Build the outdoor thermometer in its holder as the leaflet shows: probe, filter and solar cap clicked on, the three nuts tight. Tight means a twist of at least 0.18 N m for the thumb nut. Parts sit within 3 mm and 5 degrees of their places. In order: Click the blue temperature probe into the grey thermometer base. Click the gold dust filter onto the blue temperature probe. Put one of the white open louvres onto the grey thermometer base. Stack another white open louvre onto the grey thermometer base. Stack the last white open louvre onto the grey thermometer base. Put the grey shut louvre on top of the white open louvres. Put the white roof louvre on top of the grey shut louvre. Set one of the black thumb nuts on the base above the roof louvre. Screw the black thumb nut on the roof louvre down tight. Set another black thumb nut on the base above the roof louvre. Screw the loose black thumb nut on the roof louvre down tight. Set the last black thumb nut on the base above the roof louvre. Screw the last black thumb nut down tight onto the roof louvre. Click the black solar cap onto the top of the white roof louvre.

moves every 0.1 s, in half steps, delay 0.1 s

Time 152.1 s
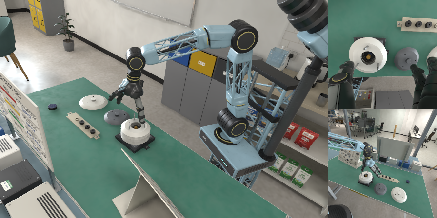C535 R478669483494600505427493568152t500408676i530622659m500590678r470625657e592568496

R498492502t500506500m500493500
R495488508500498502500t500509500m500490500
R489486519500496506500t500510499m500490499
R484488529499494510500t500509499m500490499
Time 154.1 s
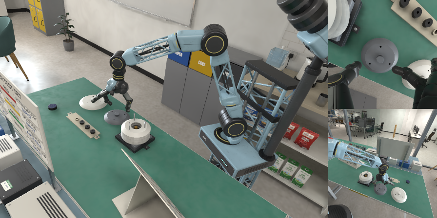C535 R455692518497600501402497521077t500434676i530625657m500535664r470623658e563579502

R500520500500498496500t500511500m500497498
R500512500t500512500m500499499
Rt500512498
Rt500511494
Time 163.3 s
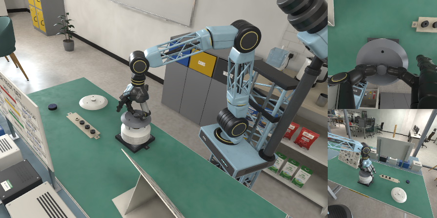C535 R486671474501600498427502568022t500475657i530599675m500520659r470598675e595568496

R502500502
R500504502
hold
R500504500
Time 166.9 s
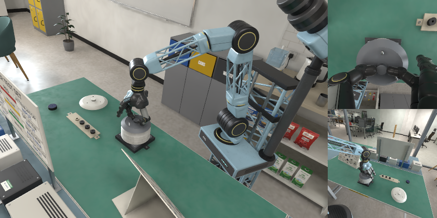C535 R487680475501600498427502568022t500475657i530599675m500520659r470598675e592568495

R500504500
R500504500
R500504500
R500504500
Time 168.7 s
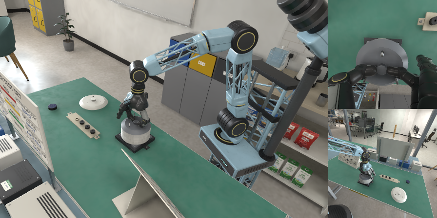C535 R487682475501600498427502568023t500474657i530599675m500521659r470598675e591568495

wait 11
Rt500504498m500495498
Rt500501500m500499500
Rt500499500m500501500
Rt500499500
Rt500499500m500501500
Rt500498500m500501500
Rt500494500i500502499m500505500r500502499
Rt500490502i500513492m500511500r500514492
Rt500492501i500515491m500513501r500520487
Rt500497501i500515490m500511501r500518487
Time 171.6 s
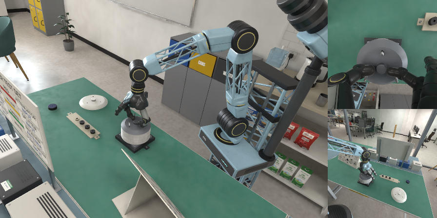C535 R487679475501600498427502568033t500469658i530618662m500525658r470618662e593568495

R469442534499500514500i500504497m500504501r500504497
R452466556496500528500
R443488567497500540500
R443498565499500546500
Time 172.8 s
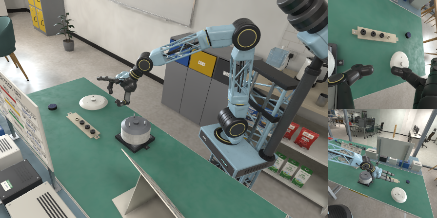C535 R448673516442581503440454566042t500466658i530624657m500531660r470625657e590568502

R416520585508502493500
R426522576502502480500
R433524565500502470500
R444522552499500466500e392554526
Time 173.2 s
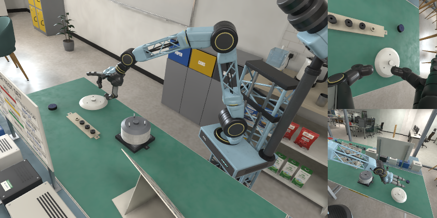C535 R431677533451587507436459565042t500466658i530624657m500531660r470625657e567577505

R451520546497500466500
R459520543496500468500
R463524535496500468500
R466526533496500470500e405576511
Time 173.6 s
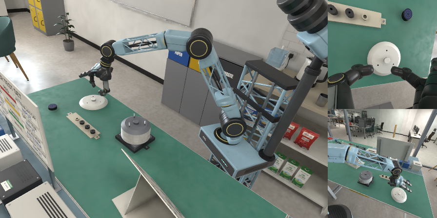C535 R421682543475597504427478565042t500466658i530624657m500531660r470625657e545591511

R468532530496500472500e406582503
R470542524496500476500e413584511
R472548526496500478500e421586516
R482544521497500486500e445566512
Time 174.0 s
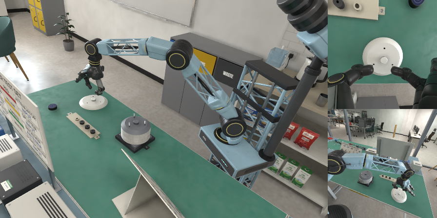C535 R415690549495600501425495566042t500466658i530624657m500531660r470625657e526609513

R490536507498498494500
R500518500
R500506500500500500500
hold
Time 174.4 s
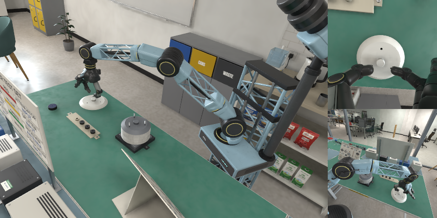C535 R413696551500600500424500565042t500466658i530624657m500531660r470625657e522614514

hold
hold
R504510498500504500500
R508522497500506500500
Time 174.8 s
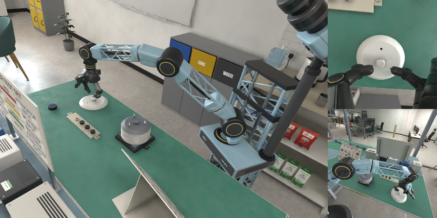C535 R414697551500600500425500566042t500466658i530624657m500531660r470625657e522614514

R506534498
R502538500
R500534500
R502524500
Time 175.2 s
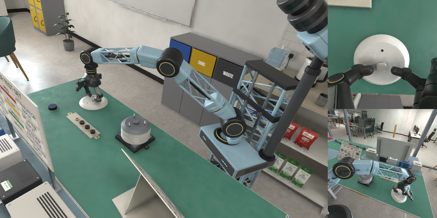C535 R414704551500600500426500567042t500466658i530624657m500531660r470625657e522614513

R502512500
R500504500
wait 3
R500504500t500505500m500497500
R500506500t500509500m500493500
Rt500512500m500490500
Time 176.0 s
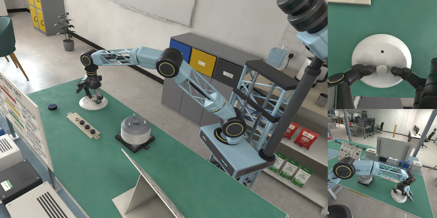C535 R414706551500600500426500567039t500468658i530624657m500530660r470625657e522614513

Rt500511500m500489500
Rt500497500m500500501
Rt500497499i500498502m500499498r500498501
R500506502t500500498i500493506m500495496r500494505
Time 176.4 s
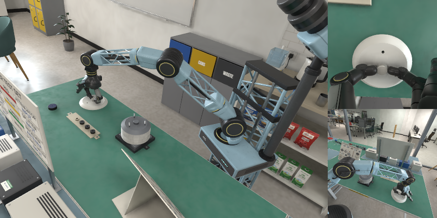C535 R414706550500600500426500567025t500474658i530624657m500523660r470625657e522614513

R502502500t500503498i500493506m500492496r500493506
R502490500i500492506m500493497r500492506
R502476500t500507499i500492506m500491497r500492506
R506450496i500492506r500492506
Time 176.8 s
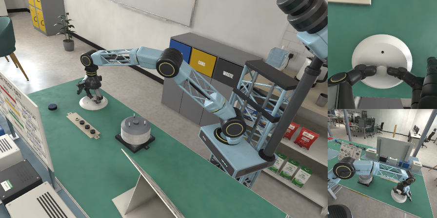C535 R415705550500600500426500567023t500474656i530616664m500520658r470616664e522614513

R515430485i500492505m500491497r500492505
R533416463t500507498i500492505m500490497r500492505
R552412446i500492505r500492505
R567420431t500507497i500492505m500489496r500492505
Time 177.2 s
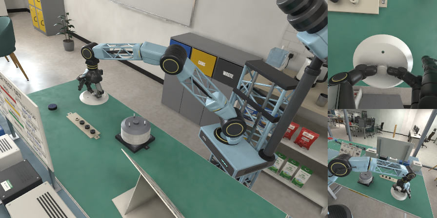C535 R420690545500600500426500567022t500475657i530606670m500521659r470607670e531603508

R576434422i500493504r500492504
R580448414
R584456411
R586464411i500498501r500496501
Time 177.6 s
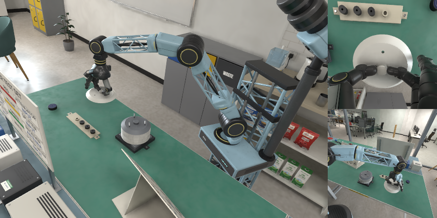C535 R436676528499600500426499567022t500475658i530599675m500520659r470598675e551587499

R587468409
R587474409
R587476409500502498500
R587480409
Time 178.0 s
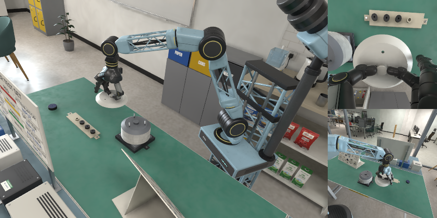C535 R455670508499600500426499568022t500475658i530598675m500520659r470594676e571576494

R587482407
R587484407
R585488409
R580496418
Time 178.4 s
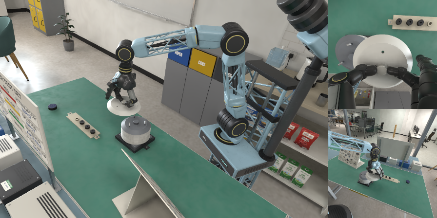C535 R474666488499600500427499568022t500475658i530598675m500520659r470594676e589569494

R567504429
R545514453
R522518474
R507512489
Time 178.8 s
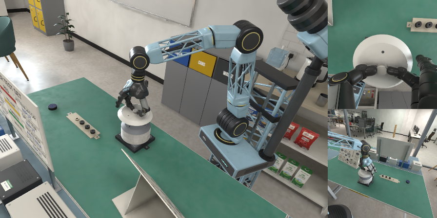C535 R487668475499600501427499568022t500475658i530598675m500520659r470594676e597567495

hold
R502500500
hold
hold
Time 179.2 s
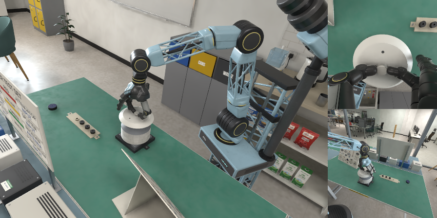C535 R487669474500600500427500568022t500475658i530598675m500520659r470594676e597567495

hold
R500500500498500498500
R498502502496498496500
R498504502494498496500
R498508500496500496500
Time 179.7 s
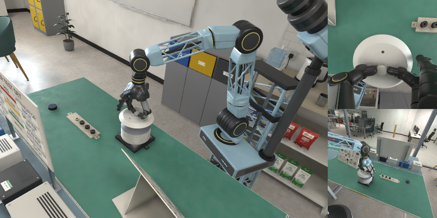C535 R487669474502600497426503567022t500475658i530598675m500520659r470594676e596568494

R500510500
R500512500
R500510502
R500510502
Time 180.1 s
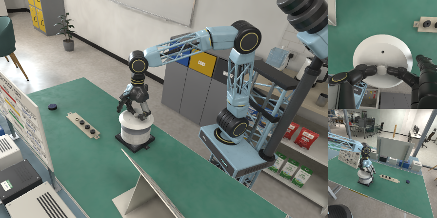C535 R487672475503600497426504567022t500475658i530598675m500520659r470594676e594568494

R500510500
R502510500
R500510500
R500510500
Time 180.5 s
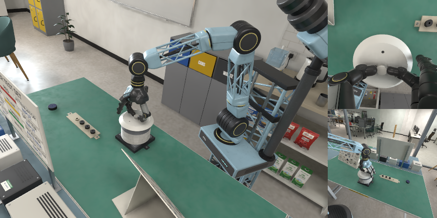C535 R487674475503600497426504568022t500475658i530598675m500520659r470594676e594568494

R500508500
R500508500
R500510500
R500510500
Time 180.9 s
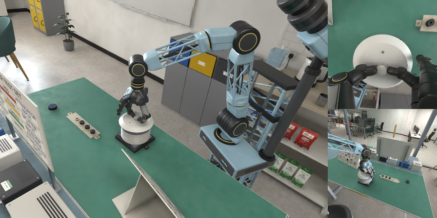C535 R487676475503600497426504568022t500475658i530598675m500520659r470594676e593568493

R500508500
R500508500
hold
hold
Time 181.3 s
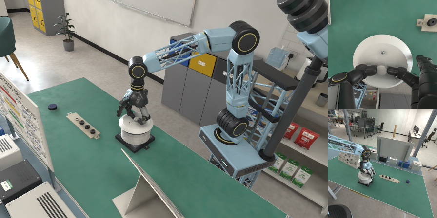C535 R487678475503600497426504568022t500475658i530598675m500520659r470594676e592568493

hold
Rt500504498m500495498
Rt500499500m500499500
Rm500501500
Rt500499500
R500502500t500499500m500501500
Rt500499500i500502499m500501500r500502499
Rt500495500i500505497m500506500r500506498
Rt500490501i500515491m500511500r500517491
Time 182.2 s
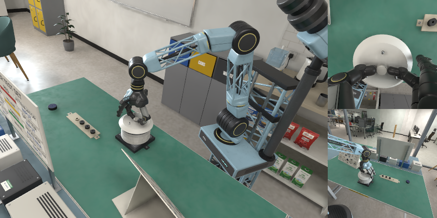C535 R487678475503600497426504568027t500472658i530599675m500523659r470596675e593568493

Rt500492500i500516490m500512501r500520489
Rt500496500i500516489m500511501r500519488
Ri500513490r500514490
Rt500501500i500510492r500509493
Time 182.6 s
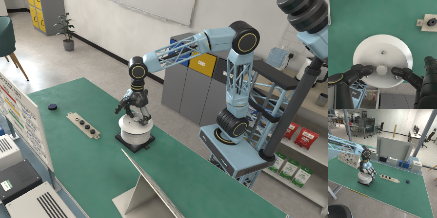C535 R487678474502600497426504568045t500465658i530618663m500534659r470619662e593568493

Rm500504502r500505495
Ri500503497m500502502r500503497
R500496502r500502498
R500488502i500501499m500501502r500503497
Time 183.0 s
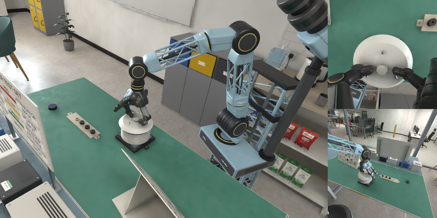C535 R487678475503600497426504568046t500466658i530624658m500535660r470621660e593568493

R500480500m500499501
R500476500m500497500r500505496
R500480500m500496499r500503497
Rr500504496
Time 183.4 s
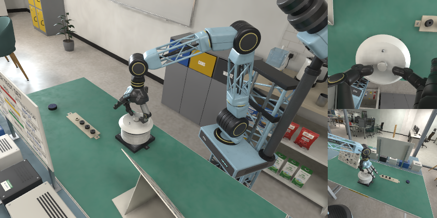C535 R487673475502600497426504568044t500466658i530625657m500533661r470623658e594568494

hold
hold
Rt500498503m500502503
Rt500490510m500514512
Rt500465520m500536519
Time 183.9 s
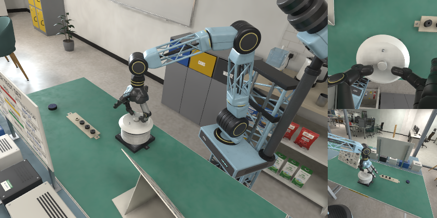C535 R487673475503600497426504568045t500465659i530625657m500533662r470625657e594568494

Rt500453517m500544515
Rt500454508m500538507
Rm500522501
Rt500485497m500513498
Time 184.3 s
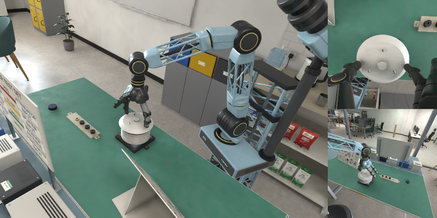C535 R487673475503600497426504568142t500417678i530625657m500582680r470625657e594568494

hold
hold
R500488500t500502500m500497500
R500472500t500506500m500492500
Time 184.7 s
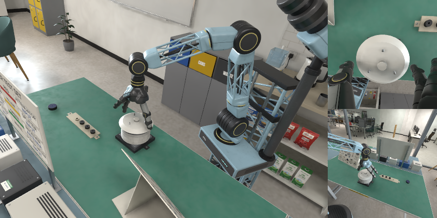C535 R487673475503600497426504568152t500408676i530625657m500590678r470625657e594568494

R496450500498498506500t500509500m500489500
R486436501497494514500t500510499m500490499
R472436504498486526500t500509499m500490499
R456450503499480538500t500508499m500490499
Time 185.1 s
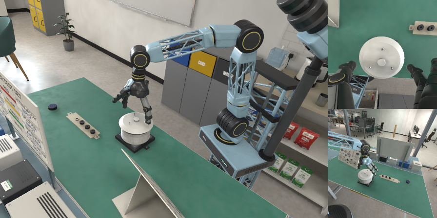C535 R485662475495600495424499565134t500419676i530625657m500577678r470625657e601566497

R446464504499478544500t500507500m500490500
R442476504502476548500t500507500m500489501
R434486505504474548500t500507500m500489501
R426492506507474544500t500508500m500488500
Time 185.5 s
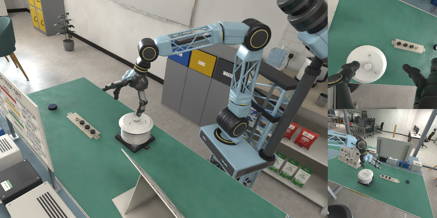C535 R472655476465593492418473550113t500427676i530625657m500564678r470625656e608565501

R408500507514470531500t500508500m500489500
R396510506520464521500t500509500m500489500
R392532504523462512500t500509500m500489500
R400550508523464508500t500509500m500488500
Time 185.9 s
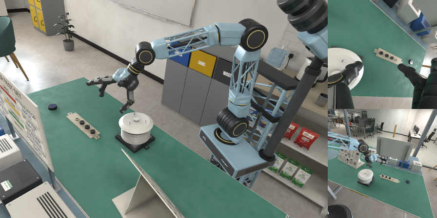C535 R451655477449586491415453525091t500436676i530625657m500551678r470625656e595568496

R418568504522466496500t500509500m500488500
R438576505523468482500t500510500m500488500
R456574503520470470500t500509500m500488500
R470568500515474463500t500509500m500495500
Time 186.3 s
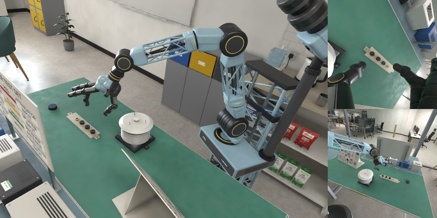C535 R435670478459591494409459494067t500446676i530625657m500536678r470625656e572576490

R478564502513478459500t500510500m500495500
R482564499511478457500t500511500
R486566501507482463500t500512500
R490564503506488471500t500512500
